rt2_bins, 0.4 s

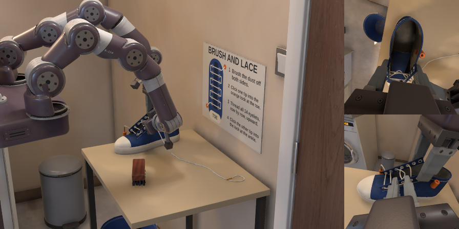R 480 -53 116, 14 93 -35, 94 -2 34, 14. L 530 -6 131, 0 0 -100, -3 -100 0, 57. Base. Camera -353 -1557 782, 50 80 -35, 85 -53 -1

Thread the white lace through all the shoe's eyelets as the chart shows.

0 130 132 124 128 128 128 229 128 128 128 128 128 128 128 128 128 128
